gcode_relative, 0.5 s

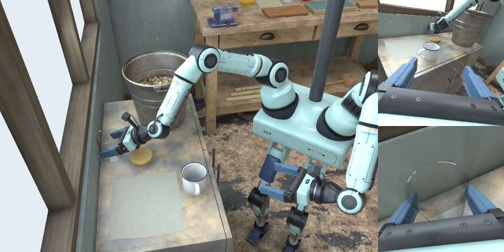R 507 -557 858, 40 -80 -44, -89 -45 0, 94. L 401 53 960, 3 -98 -21, -100 -3 0, 94. Camera 1086 274 1748, -61 -47 -64, -59 81 -3

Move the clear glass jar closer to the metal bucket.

T1 G91 G1 X0.2 Y-0.2 Z-0.7 A0.0 B0.0 C0.0 S54.0
